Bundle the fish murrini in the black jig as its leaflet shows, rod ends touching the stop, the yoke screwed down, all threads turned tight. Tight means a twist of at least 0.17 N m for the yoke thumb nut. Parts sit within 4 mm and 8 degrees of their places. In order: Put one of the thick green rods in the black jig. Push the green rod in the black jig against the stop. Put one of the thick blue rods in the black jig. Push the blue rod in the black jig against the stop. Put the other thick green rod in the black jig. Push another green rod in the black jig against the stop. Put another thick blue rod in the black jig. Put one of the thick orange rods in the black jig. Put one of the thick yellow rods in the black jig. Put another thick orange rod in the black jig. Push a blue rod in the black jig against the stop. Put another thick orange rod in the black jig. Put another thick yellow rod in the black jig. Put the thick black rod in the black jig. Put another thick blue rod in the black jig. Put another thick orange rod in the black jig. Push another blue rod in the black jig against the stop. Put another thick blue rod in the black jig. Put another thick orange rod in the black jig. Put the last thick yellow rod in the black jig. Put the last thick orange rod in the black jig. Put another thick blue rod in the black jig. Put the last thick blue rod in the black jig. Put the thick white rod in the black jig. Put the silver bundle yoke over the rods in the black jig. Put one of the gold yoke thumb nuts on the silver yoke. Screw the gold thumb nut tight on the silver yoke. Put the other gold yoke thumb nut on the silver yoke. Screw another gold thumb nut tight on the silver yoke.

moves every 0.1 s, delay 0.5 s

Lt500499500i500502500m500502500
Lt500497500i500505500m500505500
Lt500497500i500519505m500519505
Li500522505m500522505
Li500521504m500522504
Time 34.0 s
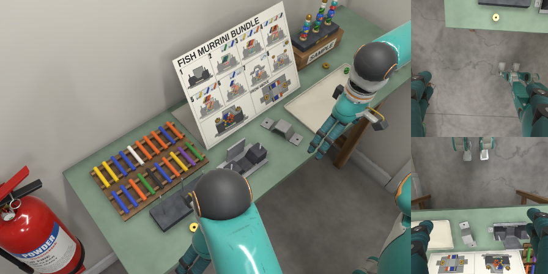C555 R577675373500600500422500437126t500425646i512574647m488574647e636632415 L503663300499600501577500563126t500575645i512426647m488426647e532615231

Li500514501m500522502
Li500510499m500522500
Li500508499m500522499
Li500507498m500522497
Li500507498m500521496
Lt500501500i500507498m500521494
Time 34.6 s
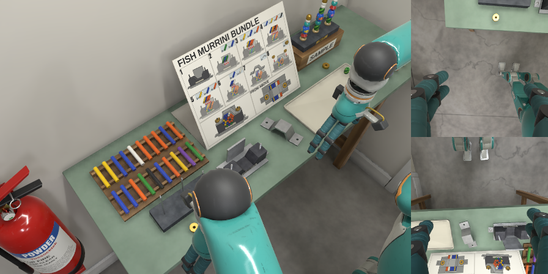C555 R577675373500600500422500437126t500425646i512574647m488574647e636632415 L503663300499600501577500563102t500572646i512452652m488454652e532615231

Lt500502500i500507498m500520493
Lt500503500i500505498m500519492
Lm500515491
Lm500510493 B500501498
Lm500507494 B499505494
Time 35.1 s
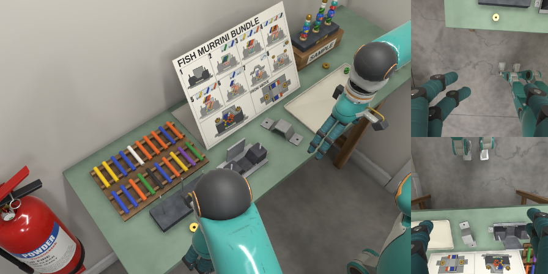C555 R577675373500600500422500437126t500425646i512574647m488574647e636632415 L503663300499600501577500563080t500572645i512463649m488486648e532615231

Lm500505494 B498509488
Lm500504494 B497514483
Lm500503494 B497518477
Lm500503494 B496523471
Lm500503494 B495526467
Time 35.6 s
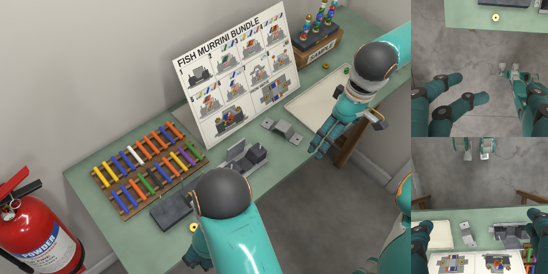C555 R577675373500600500422500438126t500425646i512574647m488574647e637632414 L503663300499600500578500563070t500575645i512469647m488508637e531615231

Lm500503494 B495529463
B495532460
B494534457
Lm500500499 B494535455
B494536454
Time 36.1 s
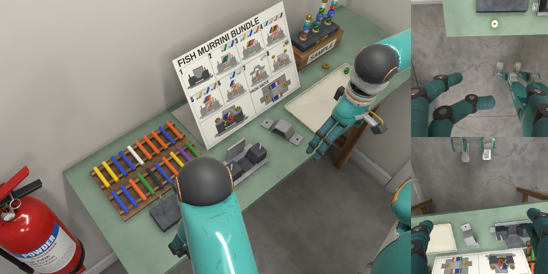C555 R576675371500600500416500445126t500425646i512574647m488574647e640632406 L496663305499600500584500555067t500575645i512469647m488514627e517615233

Lt500499500 B494537453
Lt500497500 B494537453
B495537454
B495535456
B495533458
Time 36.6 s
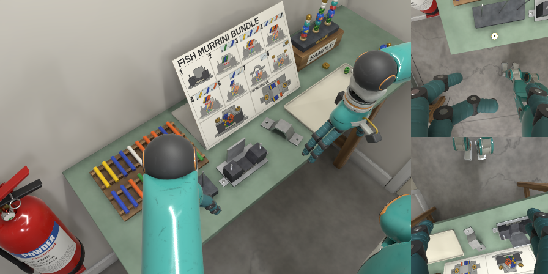C555 R575675366500600500408500460126t500425646i512574647m488574647e643632390 L484663315499600501592500540066t500575646i512469647m488515623e493615241

B495530461
B495527465
B495523470
B496520475
B497516480
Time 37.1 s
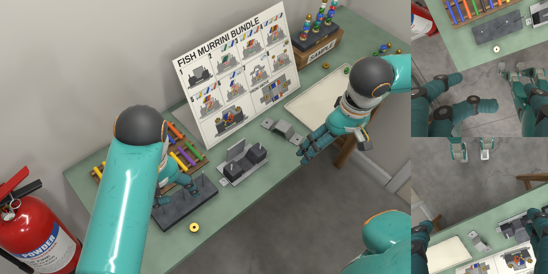C555 R572675363500600500403500477126t500425646i512574647m488574647e644632375 L474663328500600501597500524063t500572646i512469647m488515623e470615253

B498511485
B499507491
hold
hold
hold
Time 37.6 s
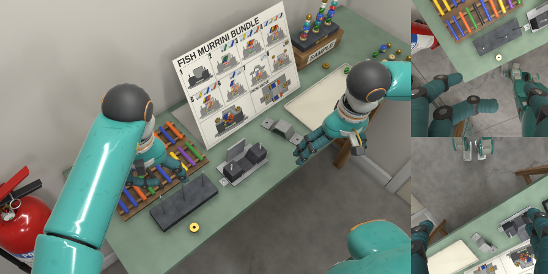C555 R570675360500600500401500487126t500425646i512574647m488574647e643632364 L469663336500600501599500513063t500572646i512469647m488515623e457615263

hold
L499501500500498499500
L498502501501495498500
L498502503501493498500
L498502504501490497500e495509502
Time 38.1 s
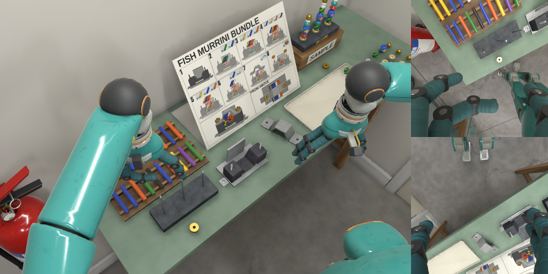C555 R570675360500600500401500489126t500425646i512574647m488574647e643632363 L469663338500600501599500511063t500572646i512469647m488515623e455615264

L497504505501487495500e494512502
L497506506501485494500e494512503
L497507508500483493500e494513505
L498507510500481493500
L500510512499480492500e493516509
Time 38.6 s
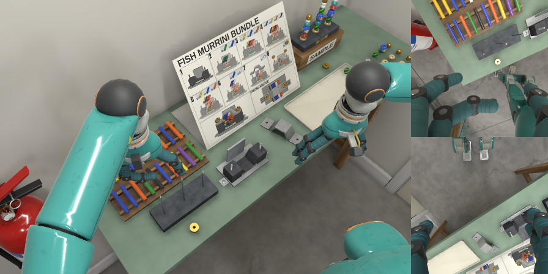C555 R570675360500600500401500489126t500425646i512574647m488574647e643632363 L468664339503600502597496522063t500572646i512469647m488515623e454617265

L502509514498479491500e493516511
L504510517497477491500e494516514
L506509519496477492500e496513517
L509511520494477492500e497513520
L512510523493476492500e498513524
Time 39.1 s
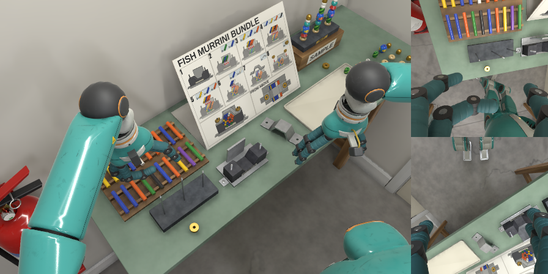C555 R570675360500600500401500489126t500425646i512574647m488574647e643632363 L467668344516599505583484553063t500572646i512469647m488515623e451624268

L514507524492477493500e501509524
L517507525490477494500e503505529
L519505526490477495500e505502530
L521502526490478497500e507499529
L521502524489478499500e509497530
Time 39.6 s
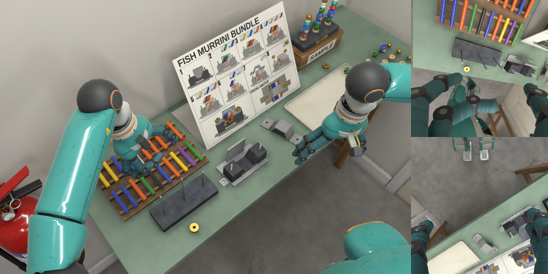C555 R570675360500600500401500489126t500425646i512574647m488574647e643632363 L472673355529595506549480585063t500572646i512469647m488515623e449632278

L521499524490478501500e511492529
L520496523490479503500e513488528
L519495521491479505500e515485527
L517492520492480506500e516484523
L515490518494480507500e517481521
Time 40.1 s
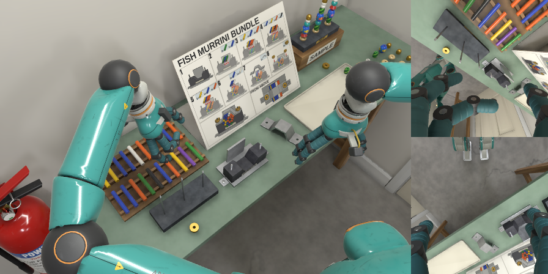C555 R570675360500600500401500489126t500425646i512574647m488574647e643632363 L483676369535594501507496600063t500572646i512469647m488515623e452633295

L513492516494481508500e517482519
L510490514496482509500e517481516
L507490512497483509500e516481512
L504489510498485509500e516481510
L501492508498487508500e515484510
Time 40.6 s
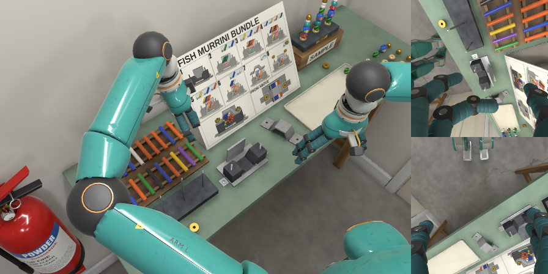C555 R570675360500600500401500489126t500425646i512574647m488574647e643632363 L493672380526597498467511594063t500572646i512469647m488515623e460625309

L500490507499488508500e513485505
L499491505500490507500e511486503
L499493504500492505500e509489502
L499495503500494504500e506493502
L499496502501496503500e504494501
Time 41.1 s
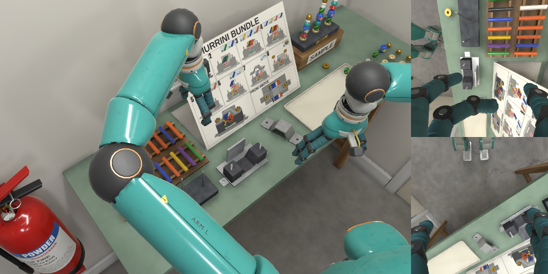C555 R570675360500600500401500489126t500425646i512574647m488574647e643632363 L496667387510599498439508579063t500572646i512469647m488515623e469615315

Le501498500
hold
hold
hold
hold
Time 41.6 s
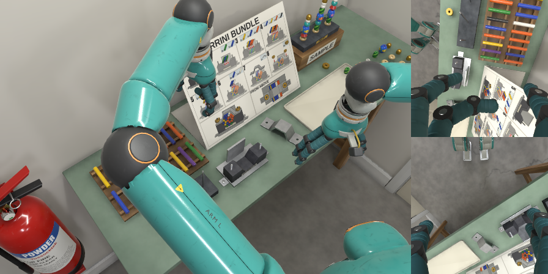C555 R570675360500600500401500489126t500425646i512574647m488574647e643632363 L495664389501600499428501569063t500572646i512469647m488515623e474610317

R510503501t500508500i500492500m500492500 L500511500
R521507501t500512500i500488500m500488500 L500525500
R531510502t500511500i500489500m500489500 L500538501
R539512503t500509499i500490499m500490499 L500545501
R543514504t500507500i500489500m500489500 L499549500
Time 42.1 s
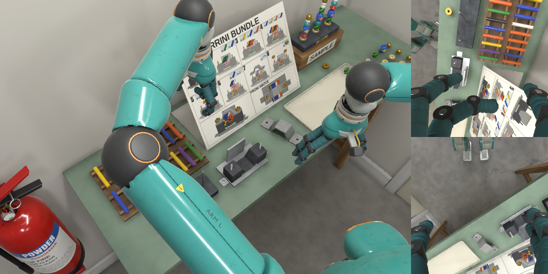C555 R570675360500600500401500489126t500425646i512574647m488574647e643632363 L495663389501600500428501569063t500572646i512469647m488515623e474609317

R544515503t500506500i500489500m500489500 L500550500500500501500
R544515503t500506500i500488500m500488500 L500550500e499515508
R545515503t500507500i500489500m500489500 L500548500
R544514503t500507500i500489500m500489500 L499539501
R540514503t500508500i500488500m500488500 L499529500
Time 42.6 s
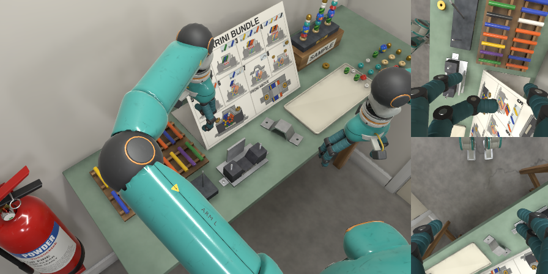C555 R588681362500600500401500489099t500441646i512557647m488557647e661637362 L495684389501600499428501569063t500572646i512469647m488515623e470617318

R529515502t500509500i500490500m500490500 L500515500
R517514501t500509500i500495500m500495500
R508509501t500509500i500497500m500497500 L500500500
R502503500t500510500
R500500500t500506499i500493499m500493499
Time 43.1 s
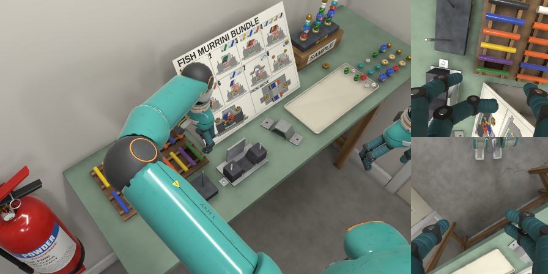C555 R612689363500600500401500489072t500450646i512540647m488540647e685642354 L495708389500600499428501569063t500572646i512469647m488515623e470625322

Rt500502500i500499500m500499500
Rt500502500 L500501501
L500506504
L501513508500501500500
L501520509
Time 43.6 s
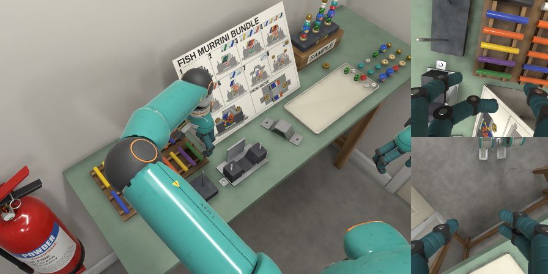C555 R616693363500600500401500489051t500464646i512533647m488533647e689644351 L495709389500600499428501569063t500572646i512469647m488515623e470626322

L501525508
L500523505
L500518503500501500500
L500510501
L501503500500500500500
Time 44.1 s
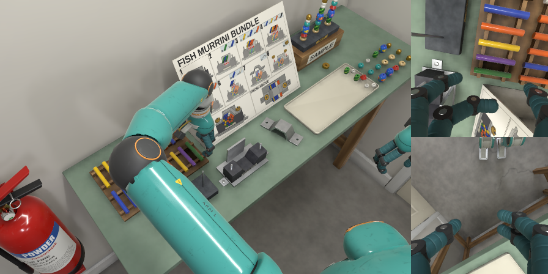C555 R616693363500600500401500489050t500466646i512533647m488533647e689644351 L495714392501600499429501570063t500572646i512469647m488515623e472629325

hold
hold
L500506499t500502500
L501512498
L501515498
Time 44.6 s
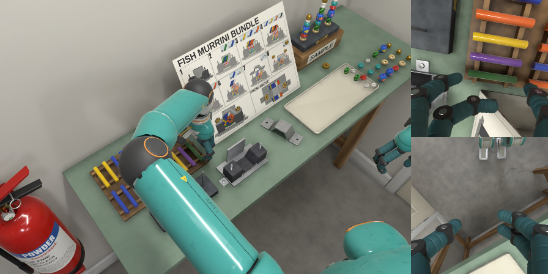C555 R616693363500600500401500489050t500466646i512533647m488533647e689644351 L495722393501600499429501570063t500572646i512469647m488515623e473633328

L500513499
L500507500
L500502500
Lt500499500
hold
Lt500499499i500507500
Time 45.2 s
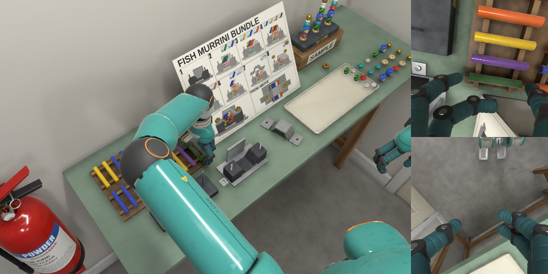C555 R616693363500600500401500489050t500466646i512533647m488533647e689644351 L496727392501600499429501570065t500574646i512469647m488515623e473636329

Lt500499499
Lt500498499
Lt500495500
Lt500493501
Lt500492501
Lt500490501i500502499
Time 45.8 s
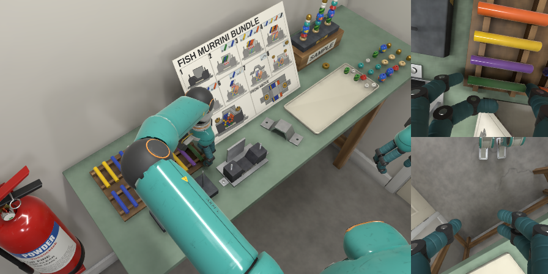C555 R616693363500600500401500489050t500466646i512533647m488533647e689644351 L496728392501600499429501570061t500572645i512473647m488515623e473636329

Lt500489501i500504499
Li500507498
Lt500495502i500510498
Lt500498502i500512497
Lt500496502
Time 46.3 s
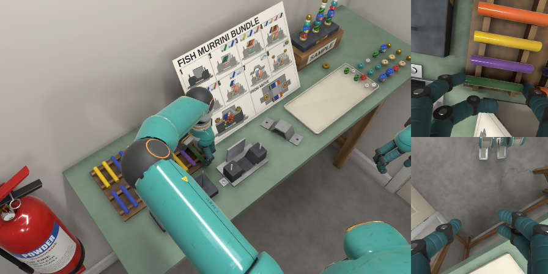C555 R616693363500600500401500489050t500466646i512533647m488533647e689644351 L496728392501600499429501570055t500566645i512473647m488515623e473636329

hold
L500499500
L501489500
L503477499501500500500
L513468494503499502500e500475492
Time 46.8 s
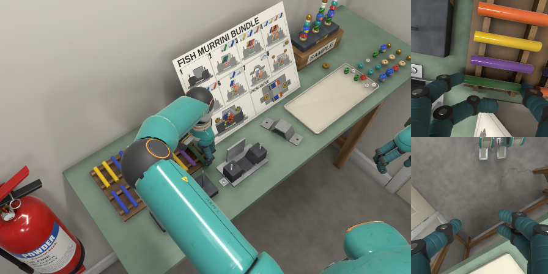C555 R616693363500600500401500489050t500466646i512533647m488533647e689644351 L496728392501600499429501570054t500566646i512473647m488515623e473636329

L525465489504499504500
L535470486506499506500
L542480483507499507500
L546485482508499507500
L546491481508499507500
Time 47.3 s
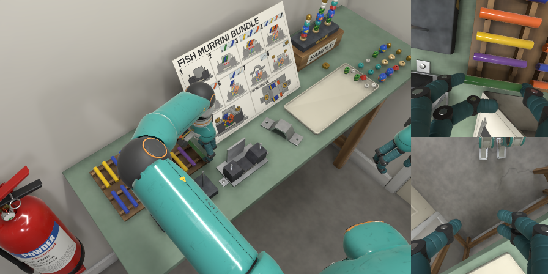C555 R616693363500600500401500489050t500466646i512533647m488533647e689644351 L497722392500600500429500570054t500566646i512473647m488515623e472634328

L544501482508499507500
L540510484507499506500
L527518489504499504500
L512521495502500502500e515505513
L503515498e507504507
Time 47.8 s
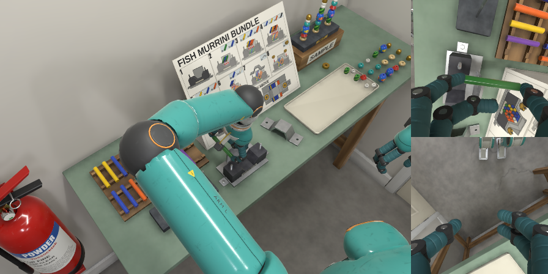C555 R616693363500600500401500489050t500466646i512533647m488533647e689644351 L521708382487598516429480567054t500566646i512473647m488515623e479617327

Re501497500 L501504500
hold
hold
L500508500
L501516500500501500500
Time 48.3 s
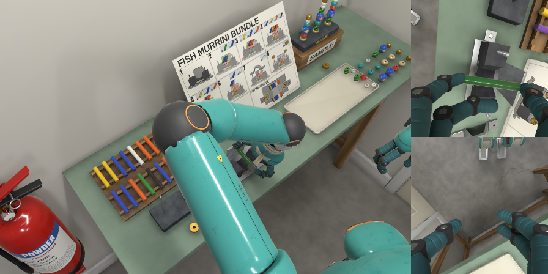C555 R616693363500600500401500489050t500466646i512533647m488533647e689644351 L533716377481595523430470565054t500566646i512473647m488515623e489618335

L501520500501502501500
L500521500501502501500
L500519501
L499513501500501500500
L499506501
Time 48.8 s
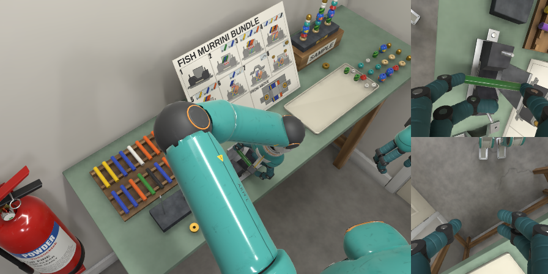C555 R616693363500600500401500489050t500466646i512533647m488533647e689643351 L533719377481596523430471566054t500566646i512473647m488515623e489620336

hold
hold
hold
Lt500498502i500492500
Lt500495503
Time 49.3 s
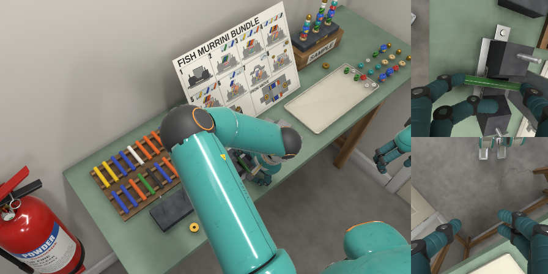C555 R616693363500600500401500489050t500466646i512533647m488533647e689643351 L533727377481595524432470567054t500566646i512473647m488515623e491625338

Lt500493503i500492500
Lt500495503i500494500
Lt500501501i500499500
Lt500507498i500504500
Lt500513496
Lt500512496i500503500
Lt500514495
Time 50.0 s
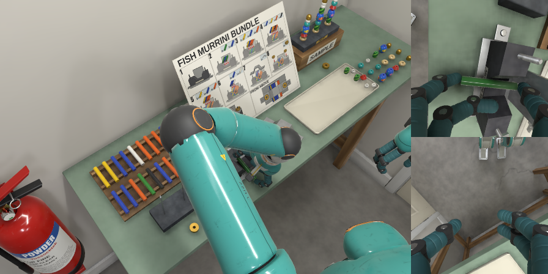C555 R616693363500600500401500489050t500466646i512533647m488533647e689643351 L533728377481595524432469567054t500561648i512466647m488515623e490625338

Lt500515494
Lt500515494
Lt500515494
Lt500515494i500498500
hold
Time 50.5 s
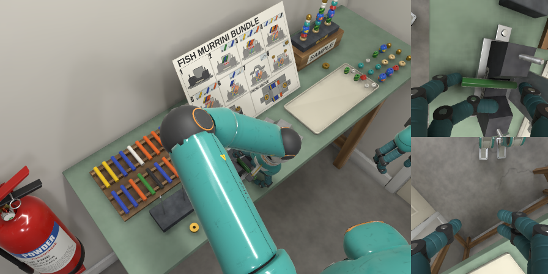C555 R617693363500600500401500489050t500466646i512533647m488533647e689643351 L534728377481595524432470567058t500567648i512468647m488515623e491625338

Lt500515493
L497499504
hold
hold
hold
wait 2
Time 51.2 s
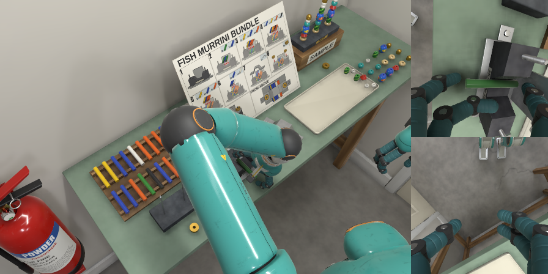C555 R617693363500600500401500489050t500466646i512533647m488533647e689643351 L534728376482596523432471567062t500570647i512466647m488515623e491625338

hold
L499493500508499507500
L502487498515499513500t500514493
L504487498518500514500t500513494
L503489499518500514500
L499494503513500510500t500497502
L494497508507500505500t500490505
L492499510t500488505e492506499
L493499508e488507498
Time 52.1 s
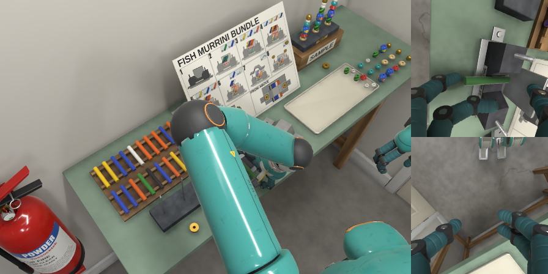C555 R616693363500600500401500489050t500466646i512533647m488533647e689643351 L535724376468586540437450560073t500581641i512466647m488515623e498623341

L499500501t500495501e494504499
L503500496
L503500496
hold
hold
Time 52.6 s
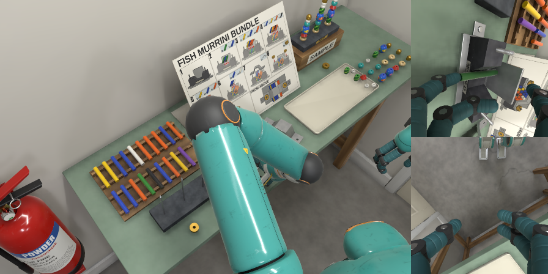C555 R616693363500600500401500489050t500466646i512533647m488533647e689643351 L532722380461578550442437552065t500573645i512465647m488515623e500625343

hold
L501488500
L500475500
L494467502498500498500
L484466503495500496500e476474477
L469476507492500493500e461480469
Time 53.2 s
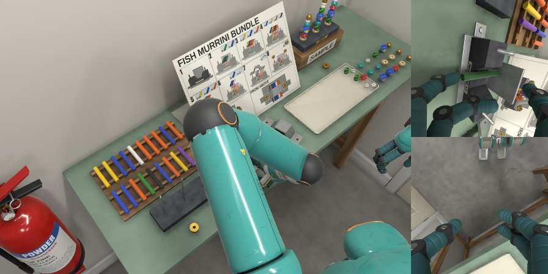C555 R616693363500600500401500489050t500466646i512533647m488533647e689643351 L533722378461577550442437552063t500570645i512465647m488515623e500626343

L456490510489500491500e454493466
L450498511487500490500e456501466
L449500511487500489500e462505469
L449500510487500489500e469507473
L449500507487501489500e475511478
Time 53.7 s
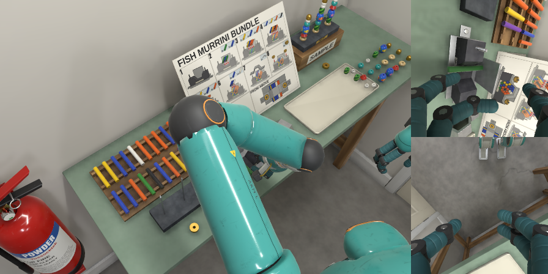C555 R617693363500600500401500489050t500466646i512533647m488533647e689643351 L528707380464581546440442555063t500570645i512466647m488515623e488615332

L450497501488501489500e479510479
L451501491487501489500e482511482
L455503481488501490500
L460506476489501492500
L472519480492500494500
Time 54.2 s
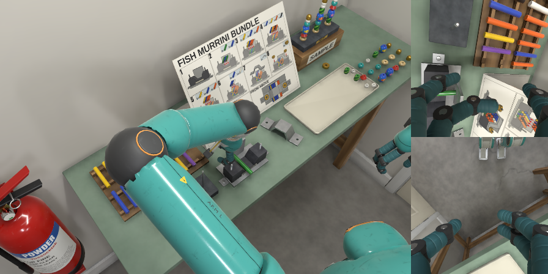C555 R616693363500600500401500489050t500466646i512533647m488533647e689643351 L500707385481595524431470566063t500570645i512466647m488515623e469618317

L483533488495500497500
L492534495
L498527499
L500515500
L501505500
